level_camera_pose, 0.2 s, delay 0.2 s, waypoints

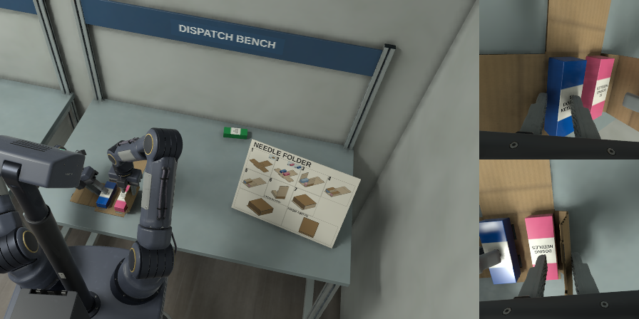R -312 1383 957, 1 100 0, 98 -1 -19, 30. L -426 1432 979, 63 77 -12, 75 -64 -15, 30. Base. Camera 1462, 6 77 63, 100 -8 0
R422846489501600500598499481030 L393858495563577488575436485030 B500500500

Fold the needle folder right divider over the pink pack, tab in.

R422845489500600500598500480030 L394859494562578488576437485029
